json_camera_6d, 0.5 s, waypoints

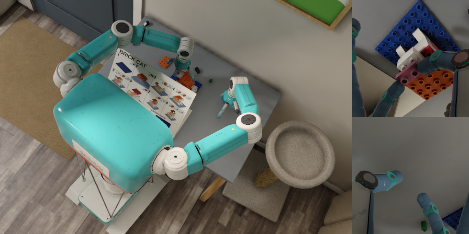R 258 -63 1854, -11 39 92, -81 -57 15, 29, tips 0 -21 123, 96 0 109, 0 21 123, -96 0 108. L 21 -231 1872, -11 38 92, 58 -72 37, 26, tips 0 20 111, 76 0 121, 0 -19 111, -85 0 118. Base. Camera 1732, 11 -39 -92
{"right": {"position": [0.258, -0.063, 1.854], "rotation": [-0.582, 0.723, -0.374, -0.807, -0.572, 0.149], "gripper": 0.029, "thumb": [0.000, -0.021, 0.123], "index": [0.096, 0.000, 0.109], "middle": [0.000, 0.021, 0.123], "ring": [-0.096, 0.000, 0.108]}, "left": {"position": [0.021, -0.231, 1.872], "rotation": [-0.805, -0.576, 0.145, 0.584, -0.722, 0.372], "gripper": 0.026, "thumb": [0.000, 0.020, 0.111], "index": [0.076, 0.000, 0.121], "middle": [0.000, -0.019, 0.111], "ring": [-0.085, 0.000, 0.118]}, "base": [0.000, 0.000, 0.000]}

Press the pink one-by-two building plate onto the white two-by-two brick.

{"right": {"position": [0.258, -0.063, 1.854], "rotation": [-0.582, 0.723, -0.374, -0.807, -0.572, 0.149], "gripper": 0.030, "thumb": [0.000, -0.021, 0.123], "index": [0.096, 0.000, 0.109], "middle": [0.000, 0.022, 0.123], "ring": [-0.096, 0.000, 0.108]}, "left": {"position": [0.019, -0.227, 1.882], "rotation": [-0.805, -0.575, 0.145, 0.583, -0.722, 0.372], "gripper": 0.012, "thumb": [0.000, 0.015, 0.108], "index": [0.075, 0.000, 0.121], "middle": [0.000, -0.011, 0.107], "ring": [-0.085, 0.000, 0.118]}, "base": [0.000, 0.000, 0.000]}
